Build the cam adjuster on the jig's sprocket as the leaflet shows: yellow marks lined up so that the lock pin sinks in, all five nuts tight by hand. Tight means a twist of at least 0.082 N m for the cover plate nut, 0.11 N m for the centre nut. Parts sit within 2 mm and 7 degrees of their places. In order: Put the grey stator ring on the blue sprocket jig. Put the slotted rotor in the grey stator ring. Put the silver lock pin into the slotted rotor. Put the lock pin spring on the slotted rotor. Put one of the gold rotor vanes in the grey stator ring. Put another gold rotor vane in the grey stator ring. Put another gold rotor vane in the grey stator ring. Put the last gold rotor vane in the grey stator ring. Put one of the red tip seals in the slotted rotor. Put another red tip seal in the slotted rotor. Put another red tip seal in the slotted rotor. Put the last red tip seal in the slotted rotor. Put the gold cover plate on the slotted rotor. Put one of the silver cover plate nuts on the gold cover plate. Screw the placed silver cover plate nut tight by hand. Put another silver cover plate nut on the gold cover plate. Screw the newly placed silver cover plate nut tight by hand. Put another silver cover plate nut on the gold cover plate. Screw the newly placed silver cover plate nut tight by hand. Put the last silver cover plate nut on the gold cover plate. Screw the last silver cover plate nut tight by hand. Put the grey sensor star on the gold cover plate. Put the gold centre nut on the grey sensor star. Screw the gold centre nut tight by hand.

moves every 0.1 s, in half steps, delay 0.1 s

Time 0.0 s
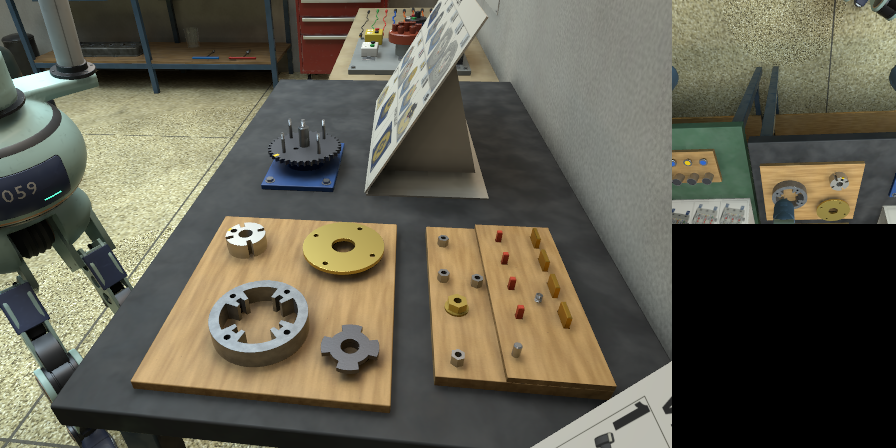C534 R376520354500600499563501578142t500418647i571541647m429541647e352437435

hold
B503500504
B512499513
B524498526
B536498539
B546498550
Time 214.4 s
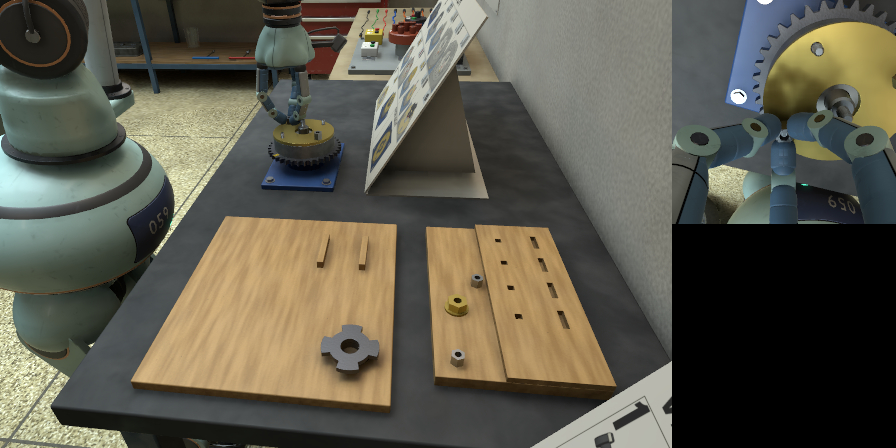C534 R480574449500600500460500408007t500489646i510506646m489506646e435440426

R500496500500522500500t500496500i502501500m497501500
R498496500500434500500t500496500i503502500m497501500
R499496502500392500500
R498498500500382500500m499501500
R500500500502384501500t500499500
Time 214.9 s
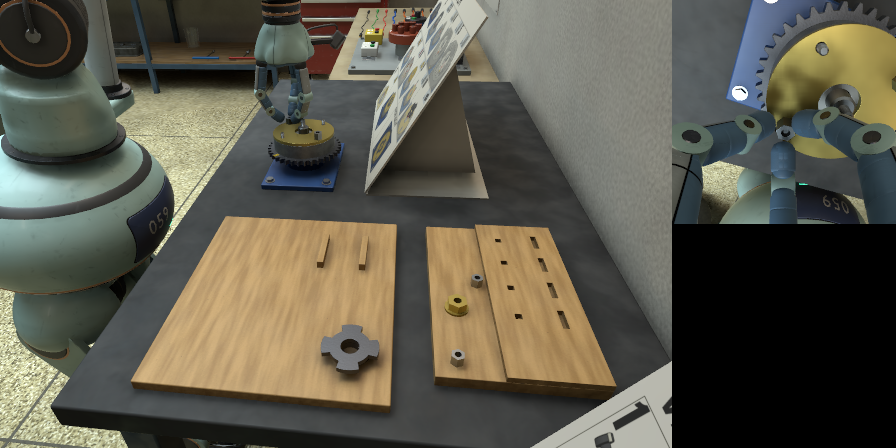C534 R480573449500600500494500400016t500484646i514508647m486508646e434440425

R500500500502382501500t500499500i501501500
R500500500502382500500t500498500m499501500
R500500500500380500500
R500500500500380500500
R500500500500382502500
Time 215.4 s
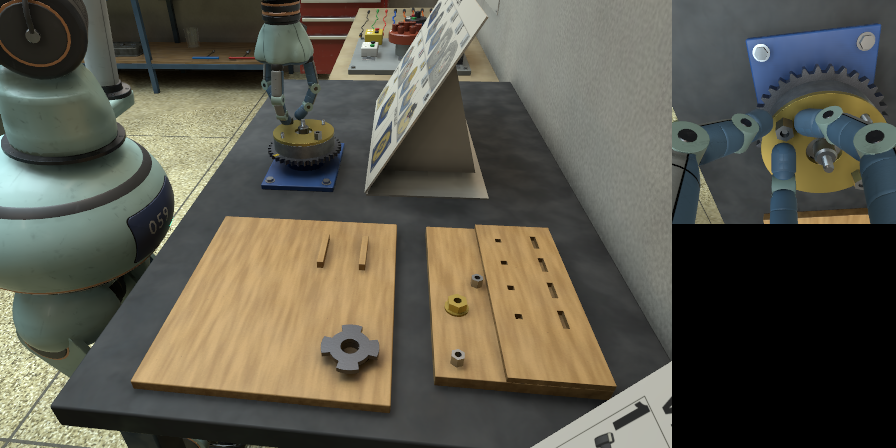C534 R480573449500600500581500441018t500482646i515508647m485508646e434440425

R500500500500384502500
R500500500502382501500
R500500500502384500500
R500500500502384500500
R500500500500382500500
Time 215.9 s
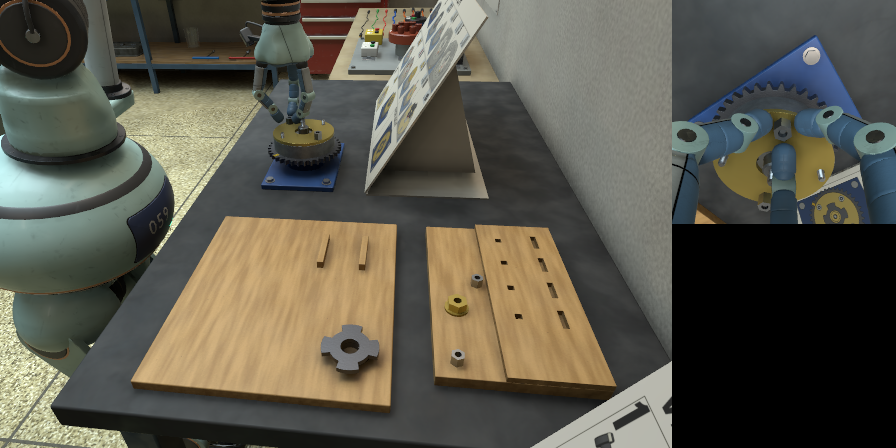C534 R480573449500600500590500544019t500482646i515508647m485509646e434440425

R500500500500384500500
R500500500500382502500
R500500500500382502500
R500500500502382500500
R500500500502382500500
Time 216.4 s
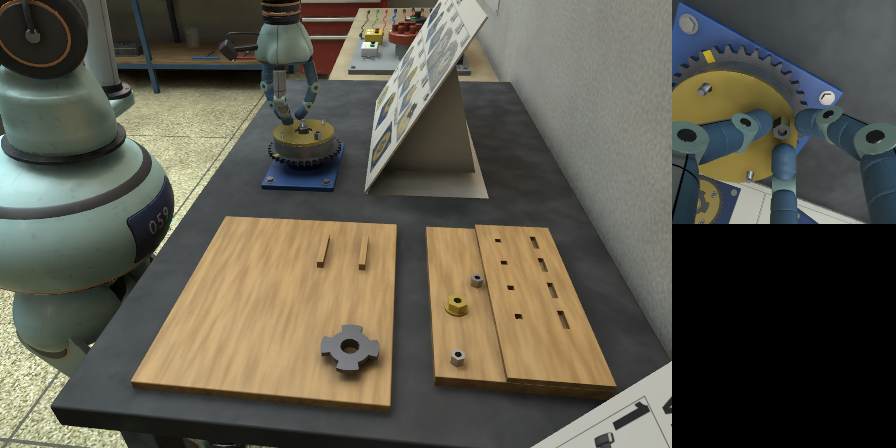C534 R480573449500600500503500600019t500482646i515508647m485509646e434440425

R500500500500382500500
R502502500500380500500
R501504498500382500500
R501504498500390500500t500505500i496498500m504498500
R500504500500416502500
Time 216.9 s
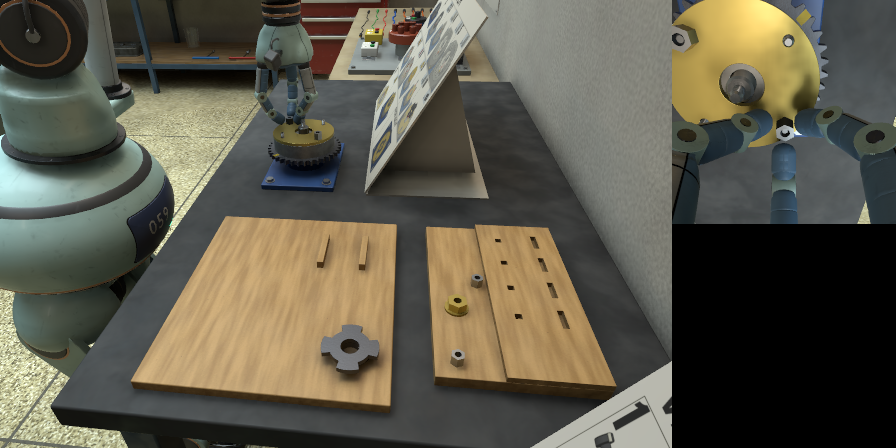C534 R480573449500600500412500548019t500482646i515508647m485509646e434440425

R500502500500450502500t500505500i495498500m504498500
R500500500502476500500t500505500i495497500m504498500
Rt500505500i499500500m504498500
Rt500502499i496498498m503498499
R500500500500500500500t500505496i491495494m508496495
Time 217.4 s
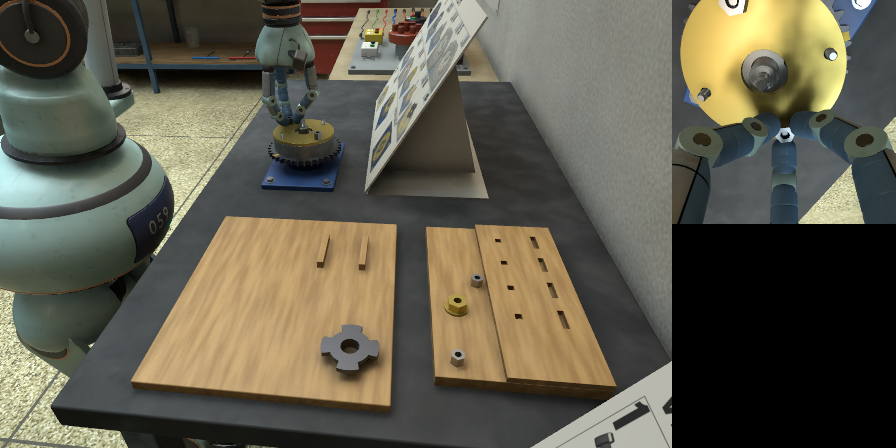C534 R480573449500600500401500517008t500488647i511507647m489506647e435440425

Rt500507495i488493493m510494493
R500500500500508500500i489494494m509495494
R500498500498550500500
R500498500498594500500
R500498500500616498500i490494494m509495495
R500498500500620498500t500508496i488493493m511494494
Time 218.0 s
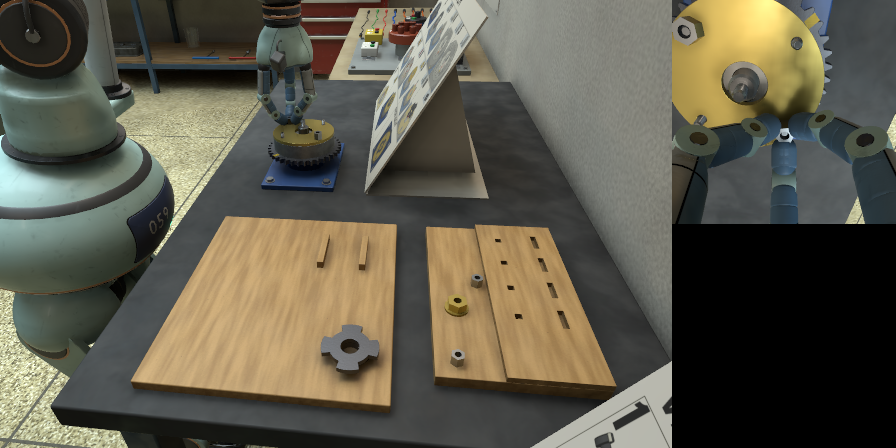C534 R480574449500600500419500559007t500489646i510506647m490506646e435440426

R500498500498624500500t500509495i487492492m512493493
R500498500498622500500t500510495i486492492
R500498500500622500500
R500498500500620498500
R502498500498618500500
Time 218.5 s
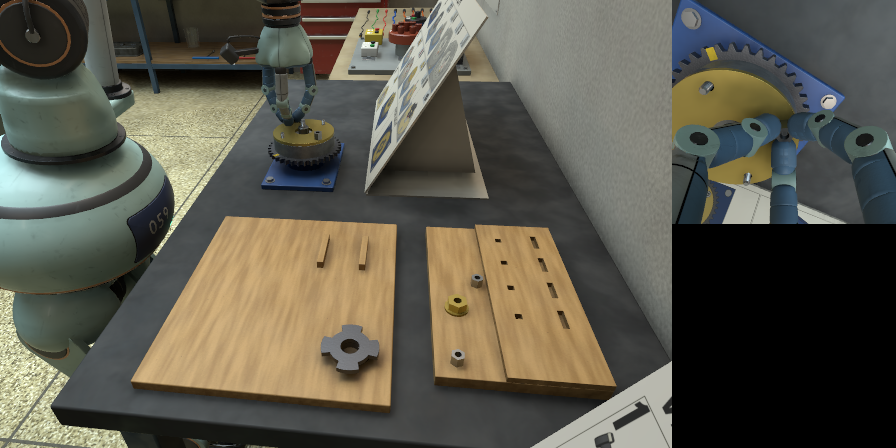C534 R480574449500600500518500598007t500489646i510506647m490506646e435440426

R502498501500622500500
R500498502500620498500
R500498500498620499500
R502498500498622500500
R502498500500622500500
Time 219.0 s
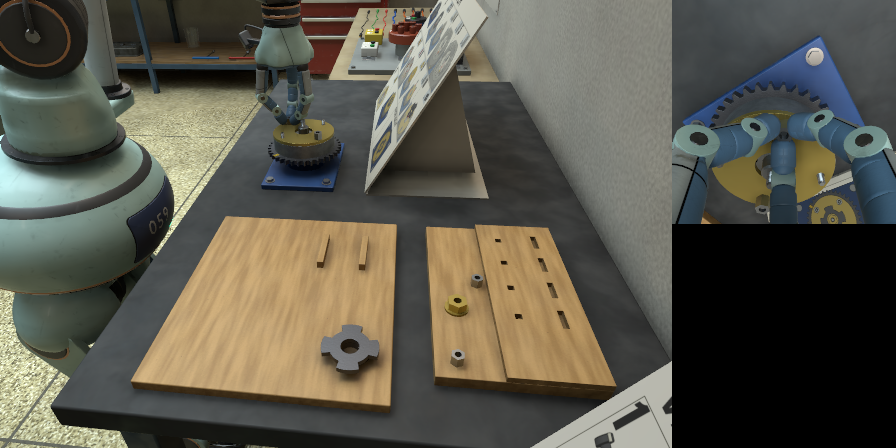C534 R480574449500600499599500515007t500488646i510505646m490505646e435440426

R500498500500622498500
R500496500500620498500
R502498500500620500500
R502498500500620500500
R500496500498622500500
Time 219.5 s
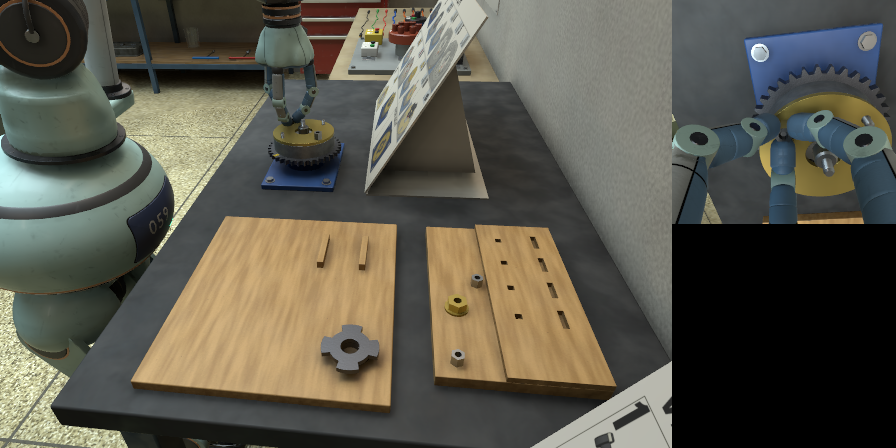C534 R480574449500600500565500424007t500488646i510505646m489505646e435440426

R500498500498620500500
R500498500498622499500
R500496500498620499500t500508496i490494494m510495494
R500496500500622498500t500503498i497498498m503498498
R500496500500612500500t500499500i501501500m499500500
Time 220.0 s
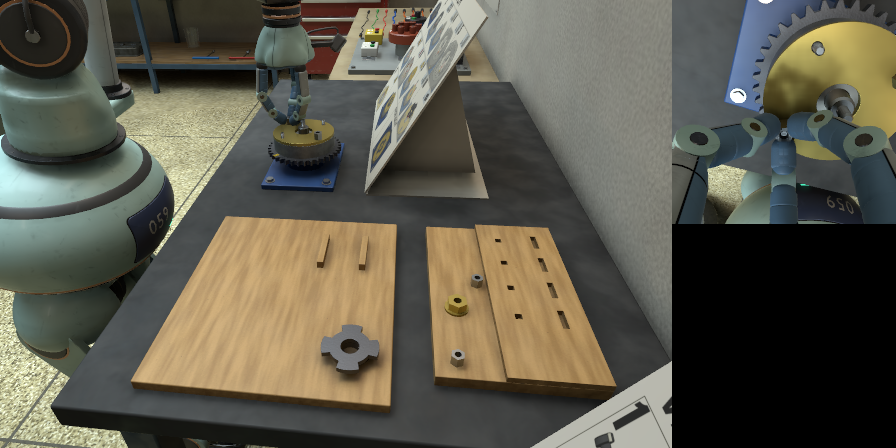C534 R480574449500600500460500408007t500488646i510505647m490506646e435440426

R500496500500572500500t500497500i502502500m497501500
Rt500496500i502503500m496501500
hold
Rm499500500
R500500500500492500500t500499500i502501500m499500500
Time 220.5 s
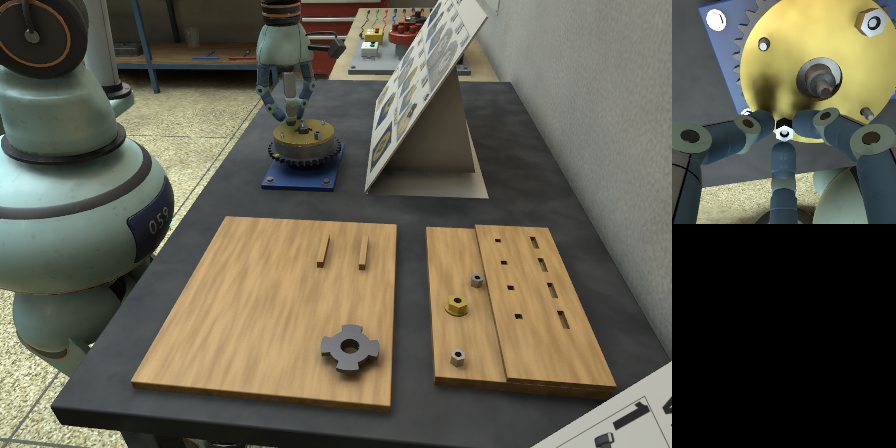C534 R480573449500600500425500433016t500484646i513508647m485508647e434440425

R499498502500456500500
R499498502500418500500t500499500m500501500
R498498500500400500500m500501500
R500500500500394502500
R500500500500396502500
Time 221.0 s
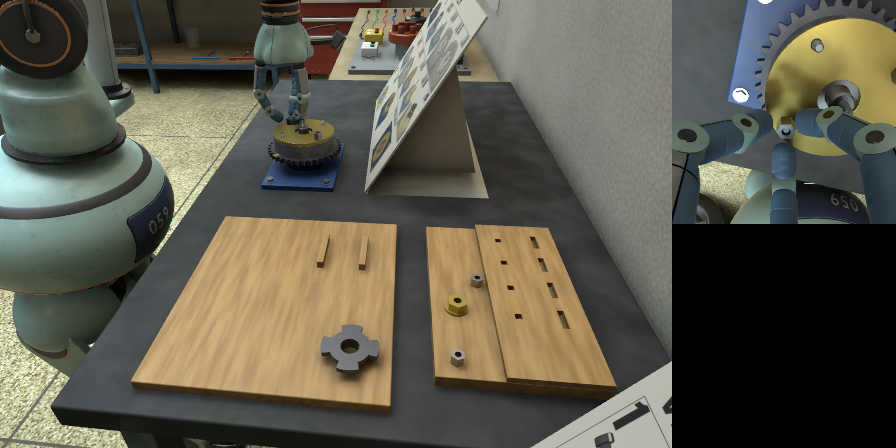C534 R479573449500600500477500403018t500483646i515509647m485509647e434440425

R500502500502396500500
R500504498502396500500
R501504498500404502500
R501504498500438502500
Rt500504500i495497499m504497500
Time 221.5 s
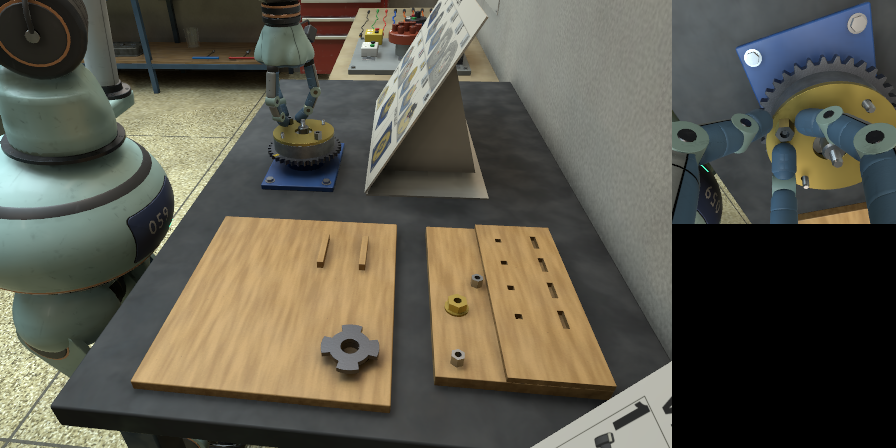C534 R480573449499600500565500424019t500482646i515509647m485509647e435440426

hold
Rt500504500i495497500m504497500
Rt500504500i496498500m505498500
Rt500504500i501500500m505498500
Rt500503498i495497497m505498497
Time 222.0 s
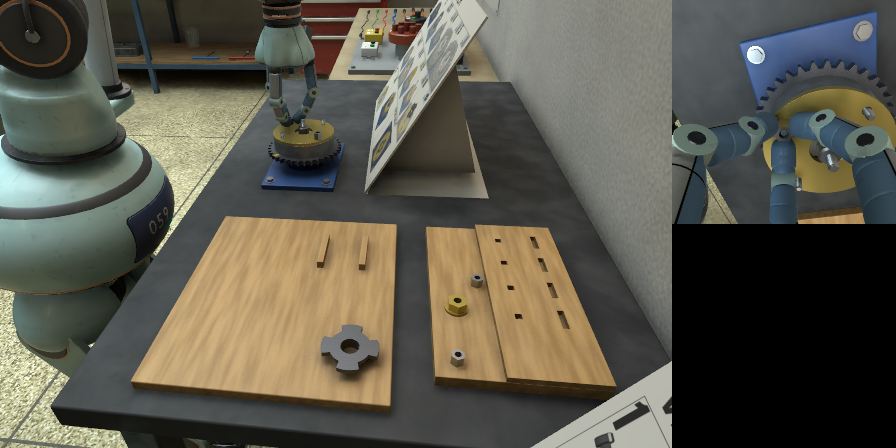C534 R480573449499600500566500425009t500487647i511506647m489506647e435440426

Rt500509495i486492492m513493492
Rt500515491i479488486m519488486
R500500500500504500500t500511494i483490490m515491490
R498498500500522498500i484491490
R498498500500544498500
R500500500500554500500
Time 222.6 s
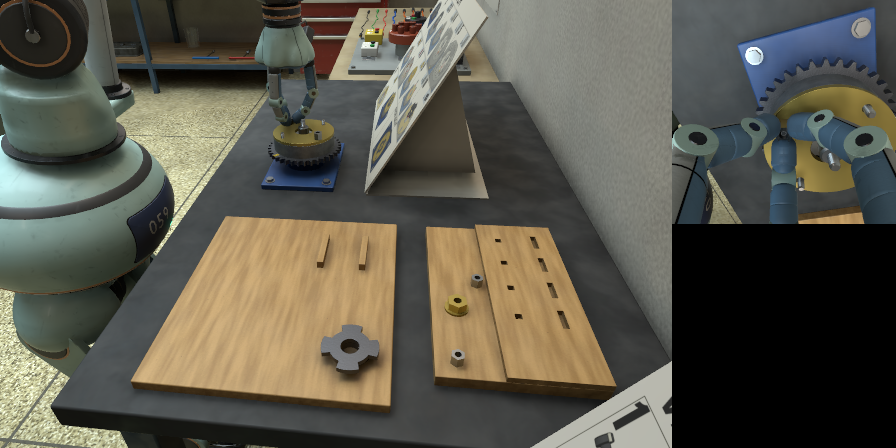C534 R480574449500600500556500417006t500488646i510505646m491506646e435440426

R500498500500554500500t500513493i481491488m516488488
R500498502500550500500i480492488m516488488
R500500502500544500500
R500498500500542500500t500514492i478491486m517486487
R500498502500538500500t500516491i476490484m519485485
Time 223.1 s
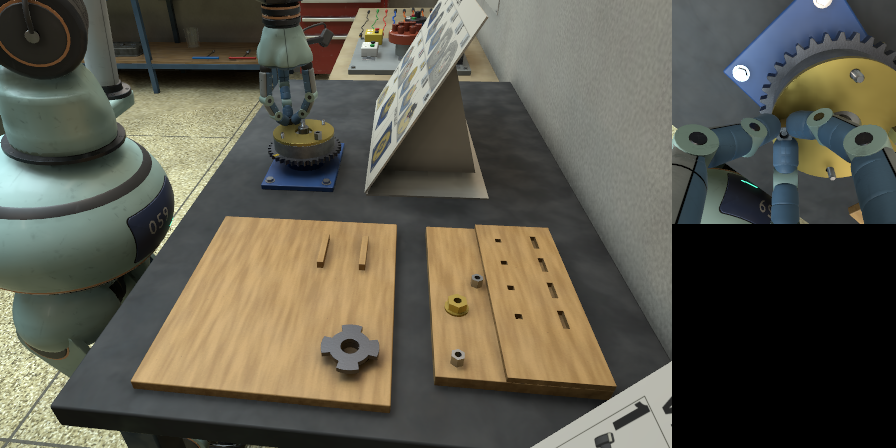C534 R479574449500600500517500401006t500488646i511504646m492506646e435440426

R500500502500532500500
R500500500500530500500i476491484
R500498500500528500500i475491484m518484485
R500498502498526500500
R500500502498524500500i475493484m518483485
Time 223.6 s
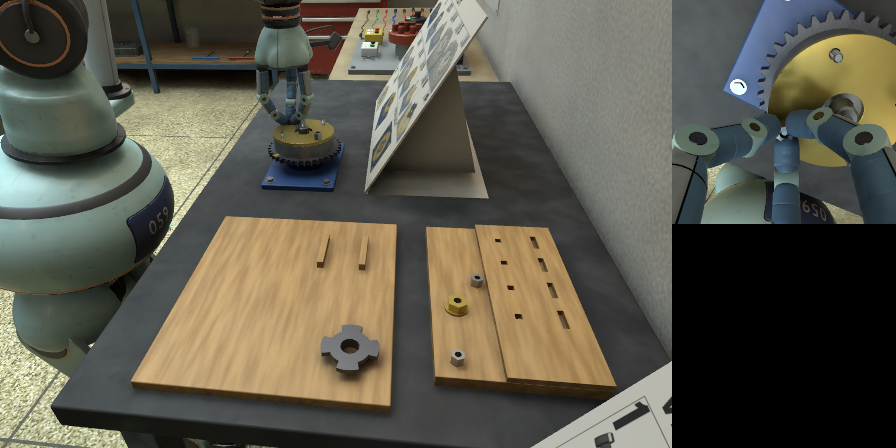C534 R479574449500600501487501401006t500489646i511504646m492507646e435440426

R500500500500522500500
R500498500500520500500
R500500500500520500500
R500500500500518500500t501516491i474494484m517482485
R500498500500518500500
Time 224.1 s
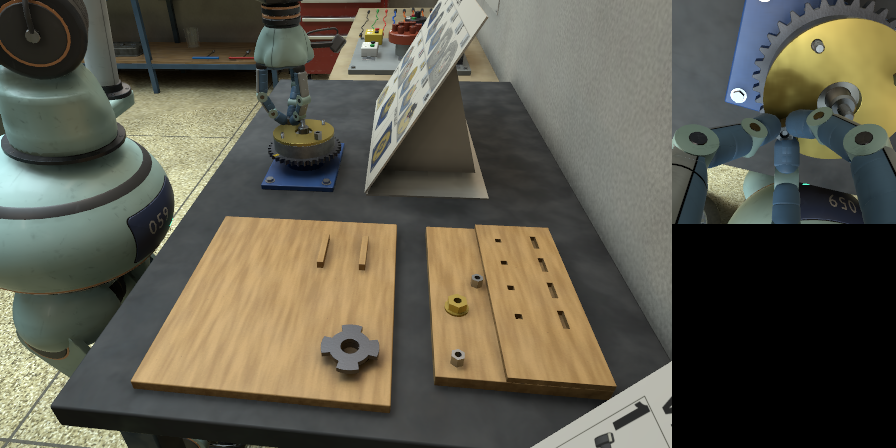C534 R479574449500600500467500405006t500489646i511504646m492507646e435440426

R500500502500516500500
R500500500500514500500
R500500500500514500500t501516491i473495484m516481485
R500500500500512500500
R500500500500508500500
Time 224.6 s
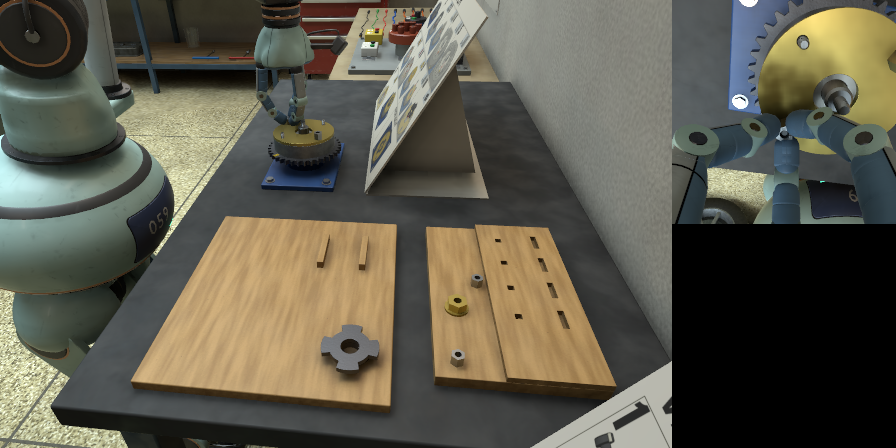C534 R479574449500600500454500411006t500489646i511504646m492507646e435440426

hold
Rt501516491i473496484m516480485
hold
R500500500500502500500
R500500500500506500500
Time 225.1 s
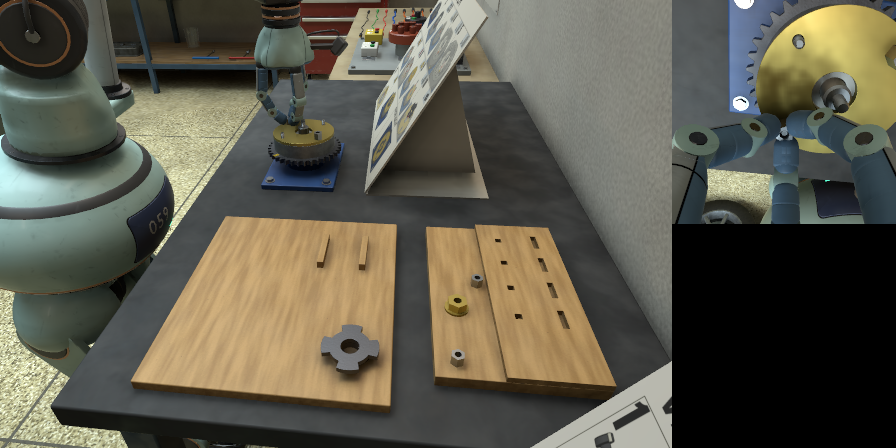C534 R479574449500600500452500412006t500489646i511504646m492506646e435440426

R500500500500510500500t501516491i472496484m515480485
Rt501516491m515479485
Rt501516491
Rt501516491i472497484
Rt501516491
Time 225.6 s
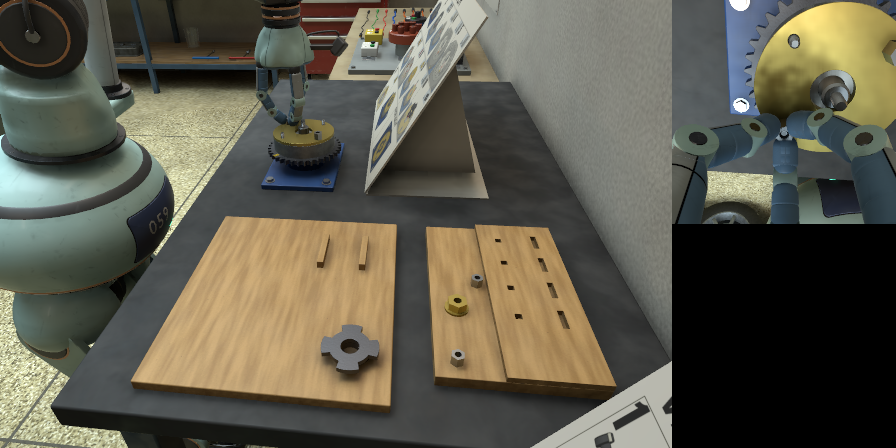C534 R479574449500600500448500414006t500489646i511504646m491506646e435440426

R500500502500502500500t501512493i479494488m514487489
R500498502t500504498i492499497m504494497
Rt500499500i501500500m499500500
R500496500t500497500i502502500m497501500
R500496500t500496500i503502500m496501500
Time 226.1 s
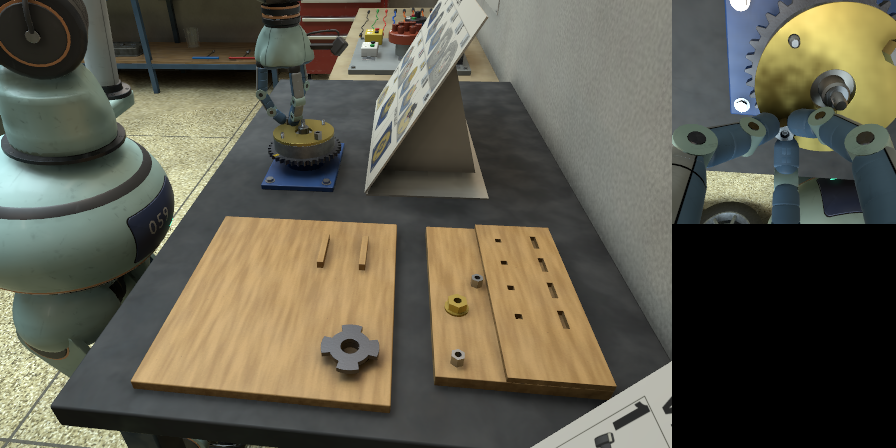C534 R479573449500600500448500415010t500487646i513505647m490508647e435440426

hold
R500498500t500499500
Rt500499500i501502500m498501500
hold
R501496498m498500500
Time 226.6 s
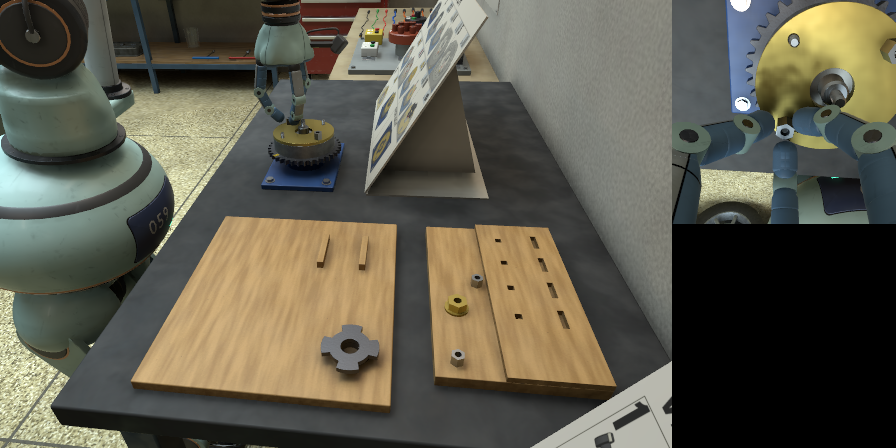C534 R479573449500600500447500415016t500484646i515507647m487509646e434440425

R504476489500498500500
R506458474500492500500t500499501
R514466437500484500500i500501500
R524488400500476500500
R528502383500472500500
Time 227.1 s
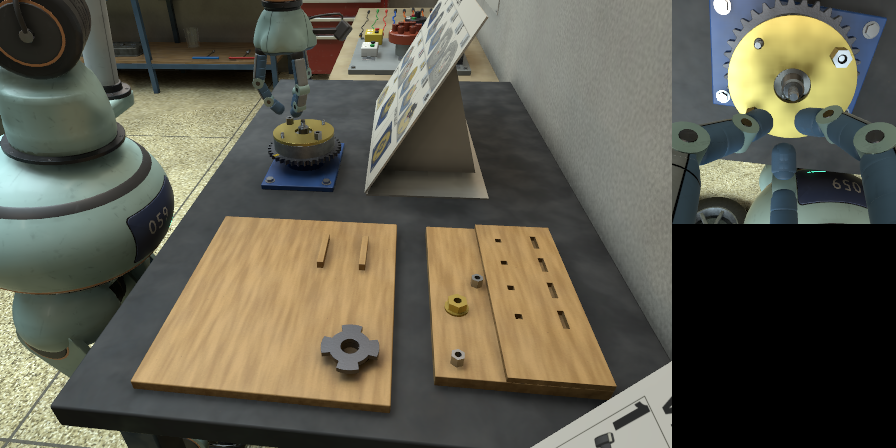C534 R482566439500600501455500411019t500482647i515508647m485509646e428438421

R529508378500470500500
R533512379498470500500
R538512382498470500500
R547512386498470500500
R557512386498468499500
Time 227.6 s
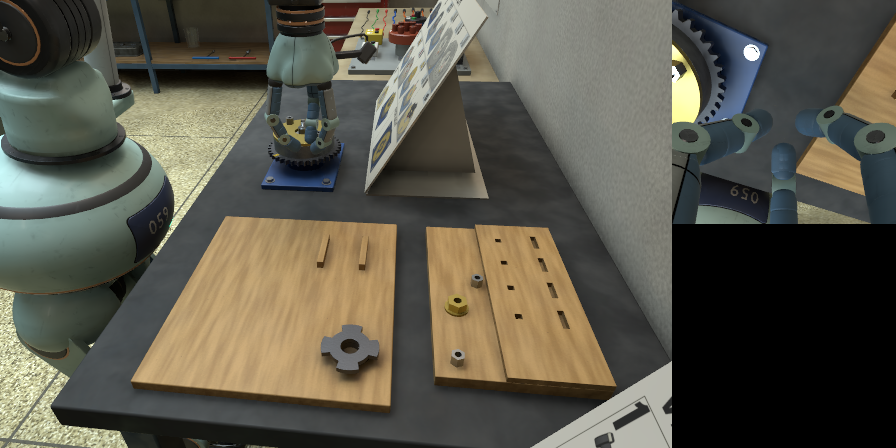C534 R491568407499600501481501402019t500482647i515509647m485509646e434440415

R567512392500468498500
R576512396500466498500
R583512407498468499500
R591514413498470499500
R598514418498470500500
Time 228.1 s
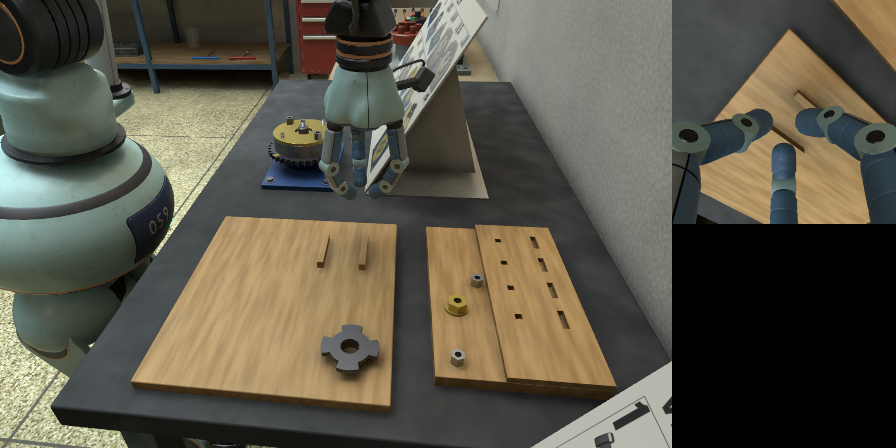C534 R511571380500600501511501401019t500482647i515509647m485509646e450448404

R599514423500470500500
R600518425500470498500
R593524431500472498500
R570540447498480499500
R542550468498488499500
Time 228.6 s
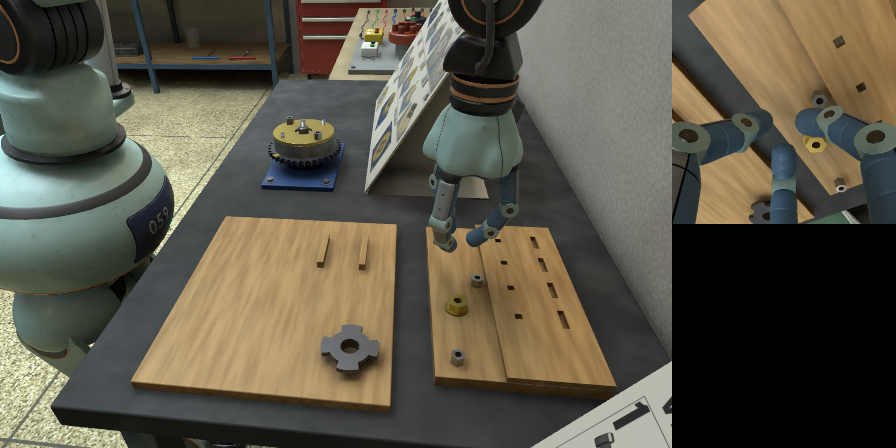C534 R536576360499600501537501407019t500482647i515509647m485509646e468467392

R520540487
R506520499500498498500
hold
R500502500
hold
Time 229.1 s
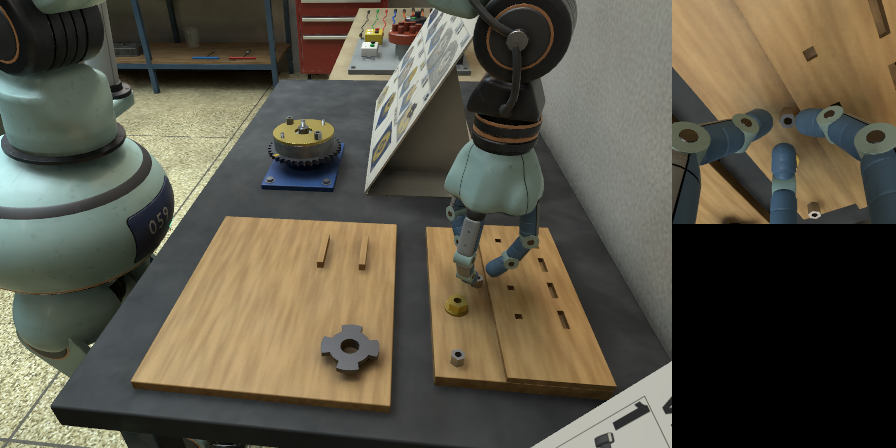C534 R540583357500600500540500408019t500482647i515509647m485509646e474475388

hold
R500500500500504500500
R498502500500506500500
R498510500
R498514500
R492512502
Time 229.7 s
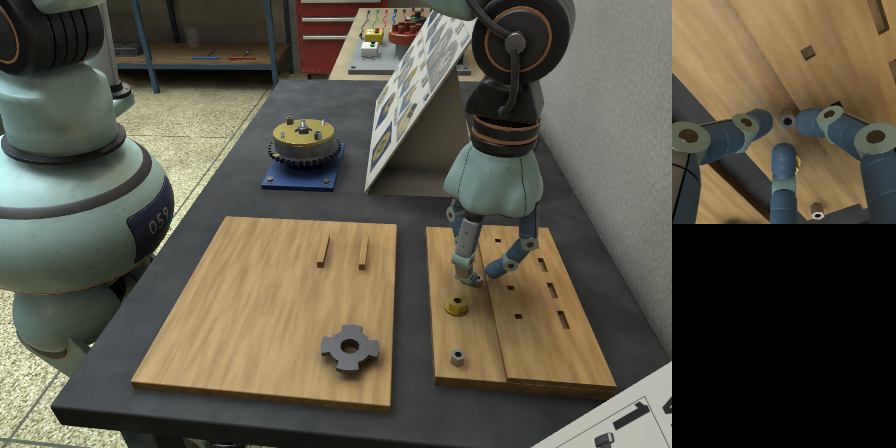C534 R540584357500600500538500407019t500482647i515509647m485509646e474475388

R486504503
R484500502
R486500501
R494506501
R504510499t500506500i495497500m504498500
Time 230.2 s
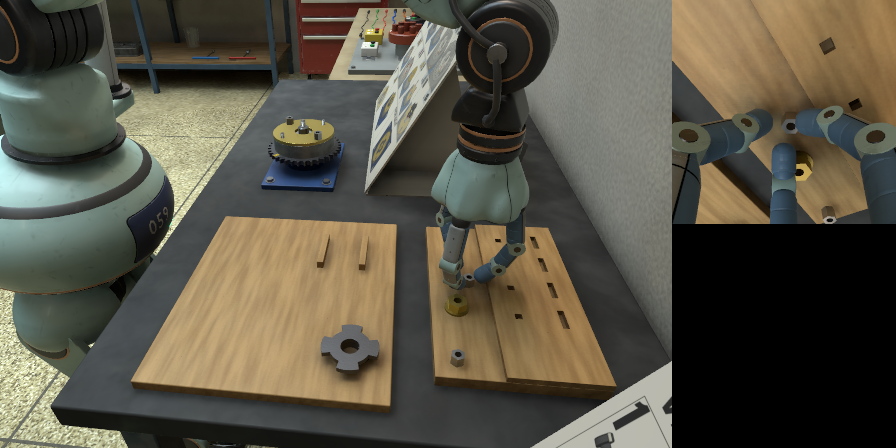C534 R537585357500600500538500407019t500482647i515509647m485509646e473474388

R506508499
R504504499t500506499i495497499m504498500
Rt500506499i494497499m504497500
Rt500502499i498499499m501499499
Rt500505497i493496496m506496496
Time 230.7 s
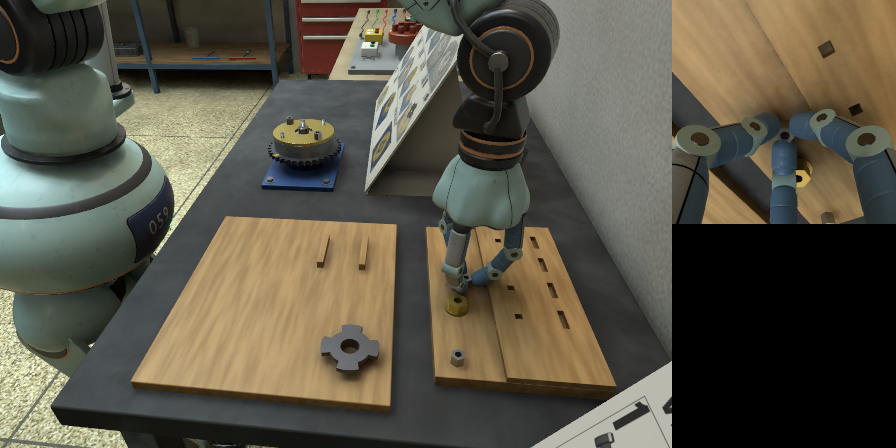C534 R538587357500600500538500407009t500488647i511507647m488507647e474475388

Rt500509495i488493492m512493492
Rt500511494i486491491m514492491
R500496500m513493492
R500482502
R497466505500494500500t500510495i487492492
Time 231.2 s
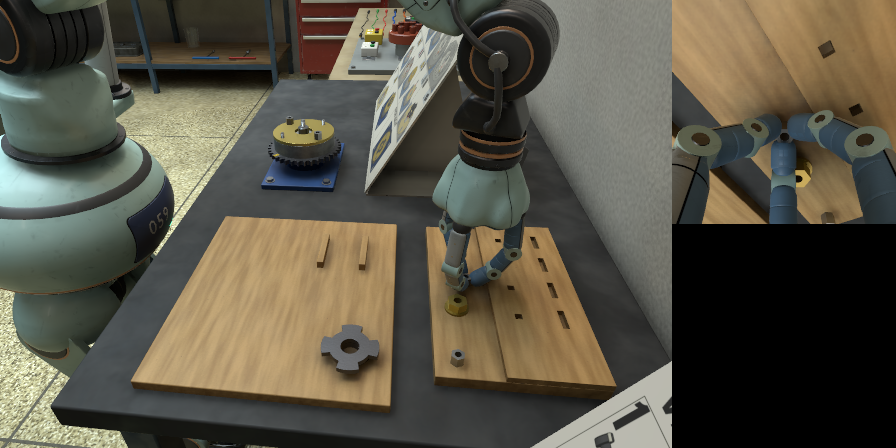C534 R538586357500600500538500407007t500489646i510506646m489506646e473474388

R486460518500470500500m513493493
R475460533500446500500
R465472545500428500500
R461482552502416500500
R457488553502412500500
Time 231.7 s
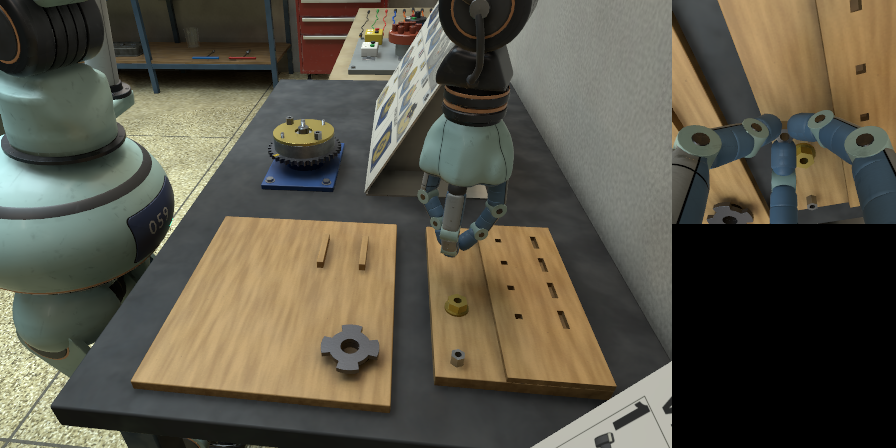C534 R533578364500600500568500426007t500489646i510506646m489506646e468466393

R457488553500412500500
R457488555500410502500
R459490555500410502500
R459490553502412501500
R457488555502410501500
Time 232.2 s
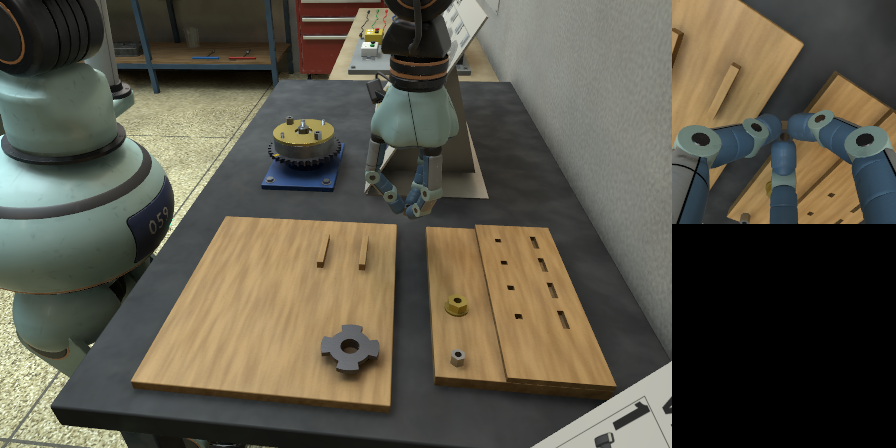C534 R521575378500600499600500500007t500489646i510506646m489506646e459456401

R459488553502412500500
R459490555502412500500
R459490555500412500500
R459488555500412502500
R457488553500410502500
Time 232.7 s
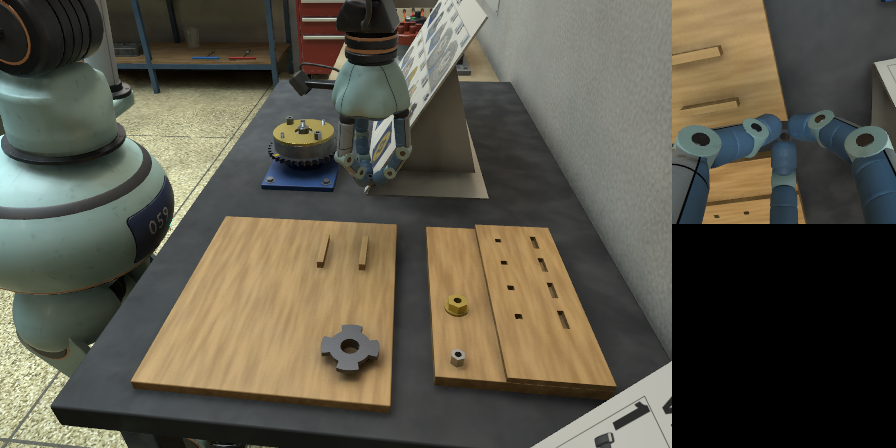C534 R509572394501600499561500579007t500489646i510506646m489506646e448447409

R457490553502410501500
R459490553502410501500
R459488555502412500500
R459488553502412500500
R459490553500412500500
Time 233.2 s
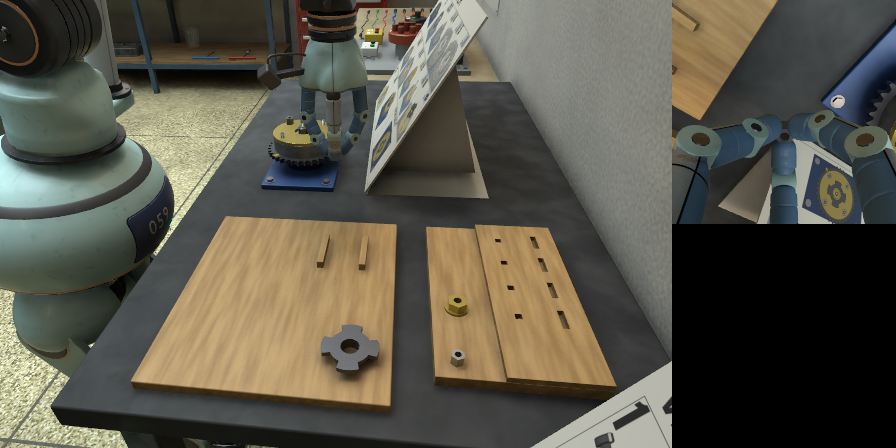C534 R499569408500600500491500600007t500489646i510506646m489506646e440442414

R459490553500414502500
R459490553500412502500
R459488553502410501500
R459488555502410501500
R459492553502414500500
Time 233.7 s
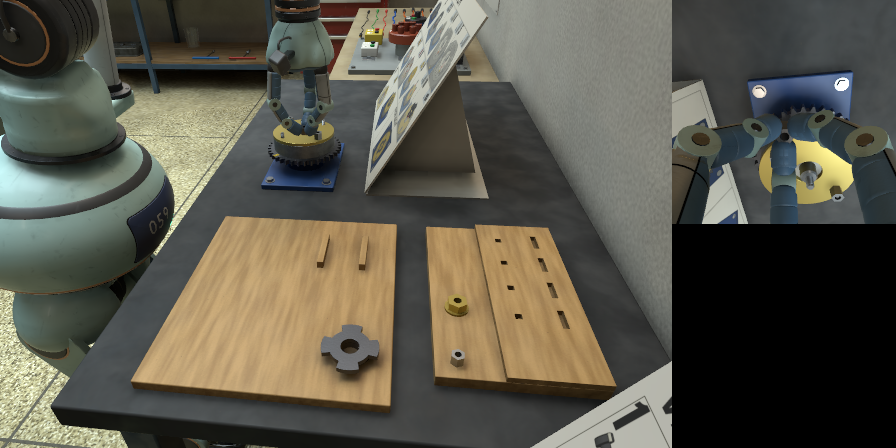C534 R487566422500600500420500560007t500489646i510506646m489506646e430438418

R462496550502418500500
R470514538502436501500
R479532525500456502500
R491528514500476502500
R497516505
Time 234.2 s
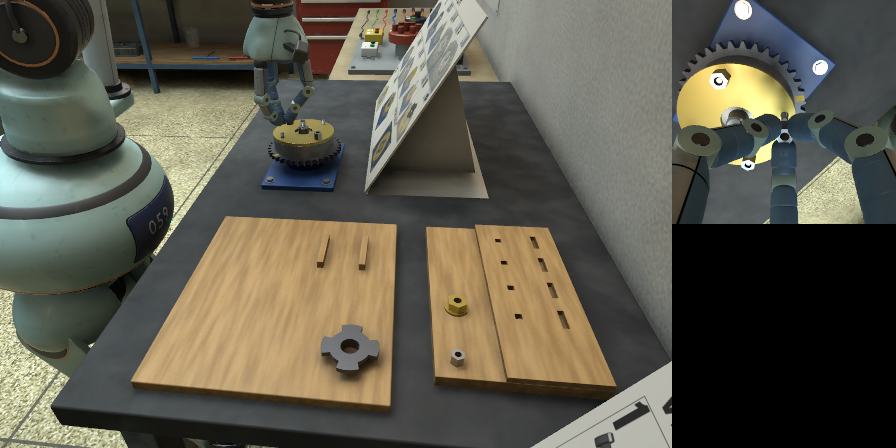C534 R478568434500600500400500499007t500489646i510506646m489506646e426437420

hold
hold
hold
R502504500
R503506497
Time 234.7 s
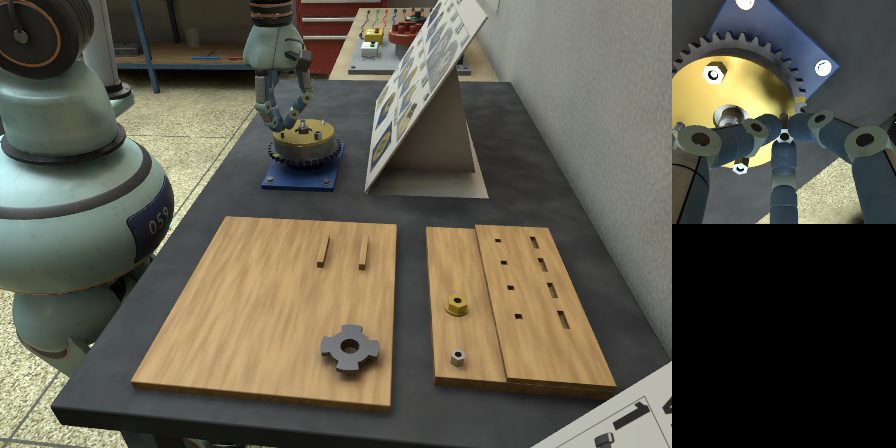C534 R478570434500600500400500495007t500489646i510506646m489506646e429438420

R501510498
R500510500
R500510500
R500506500
hold
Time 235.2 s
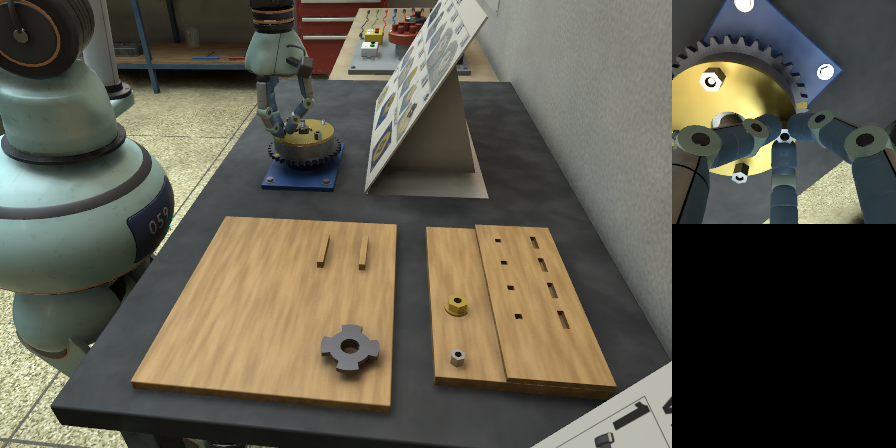C534 R478573434500600500400500495007t500489646i510506646m489506646e431439421

hold
R500502500500548498500
R500502500500598498500
R500500500500620500500
R500502500498620500500
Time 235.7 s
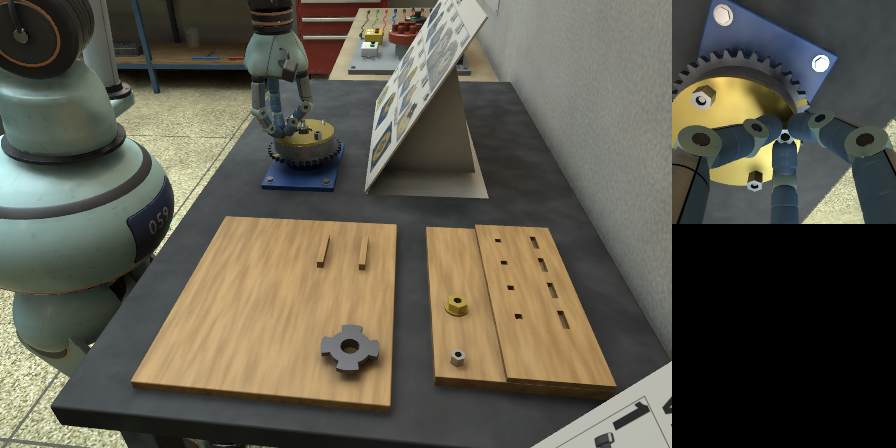C534 R478573434501600500405501530006t500490646i510506646m490507646e431439420

R500502502498620500500
R500500502500622500500
R500502500500618500500
R500502502498620500500
R500500502498622500500
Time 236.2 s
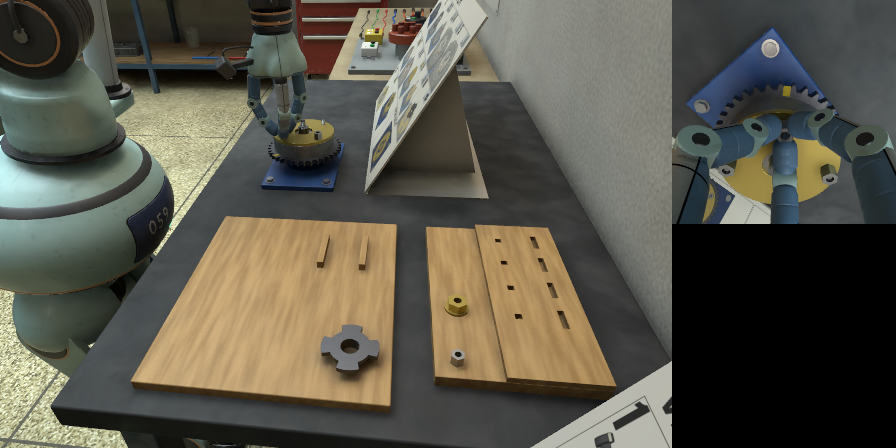C534 R478573434500600500495500600006t500489646i511505646m490506646e431439421

R500502502500622500500
R500502502500620500500i486494493m511493493
R500500502498622500500
R500502502498620500500
R502502501500620498500
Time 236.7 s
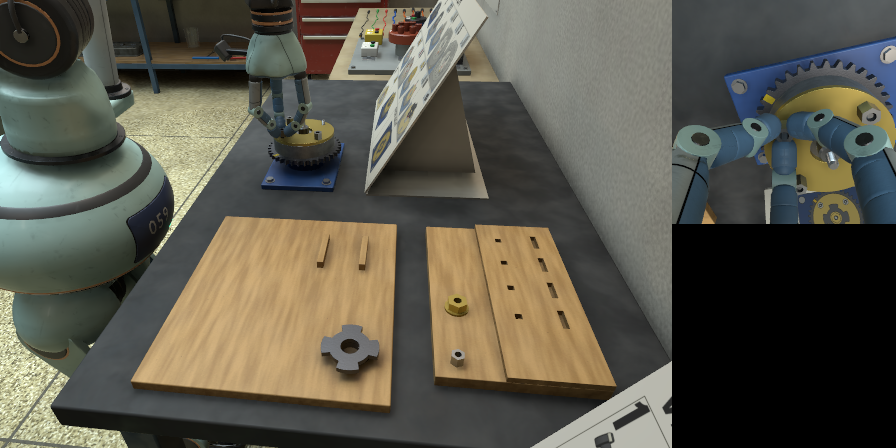C534 R478573434500600500583500556007t500489646i510505646m490506646e431439421

R502500500500620498500
R502502500500620500500
R502502500498620500500
R502500500498622500500
R502502500498622499500
